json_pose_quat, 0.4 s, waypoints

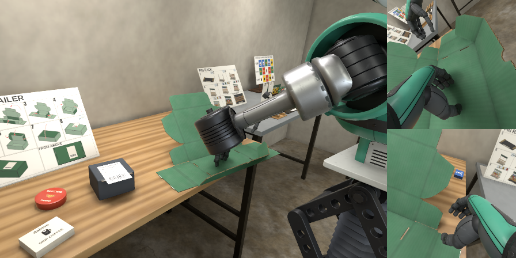R 584 -194 865, 0 38 -93, 100 0 0, 50, tips 15 14 124, 21 79 126, 4 79 125, -12 80 122, -28 82 109. L 494 60 798, 0 -2 -100, -34 94 -2, 50, tips 15 -14 124, 21 -79 125, 4 -79 125, -13 -80 122, -27 -82 109. Base. Camera -187 760 1308, 73 -58 -36, -60 -80 6
{"right": {"position": [0.584, -0.194, 0.865], "rotation": [0.136, -0.695, -0.693, -0.137], "gripper": 0.050, "thumb": [0.015, 0.014, 0.124], "index": [0.021, 0.079, 0.126], "middle": [0.004, 0.079, 0.125], "ring": [-0.012, 0.080, 0.122], "little": [-0.028, 0.082, 0.109]}, "left": {"position": [0.494, 0.060, 0.798], "rotation": [0.000, 0.172, -0.985, 0.009], "gripper": 0.050, "thumb": [0.015, -0.014, 0.124], "index": [0.021, -0.079, 0.125], "middle": [0.004, -0.079, 0.125], "ring": [-0.013, -0.080, 0.122], "little": [-0.027, -0.082, 0.109]}, "base": [0.000, 0.000, 0.000]}

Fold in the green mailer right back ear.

{"right": {"position": [0.600, -0.154, 0.814], "rotation": [0.134, -0.695, -0.693, -0.140], "thumb": [0.015, 0.015, 0.124], "ring": [-0.013, 0.080, 0.122]}, "left": {"position": [0.492, 0.061, 0.788], "rotation": [0.002, 0.171, -0.985, 0.016], "gripper": 0.047, "thumb": [0.014, -0.017, 0.124], "little": [-0.027, -0.082, 0.110]}}
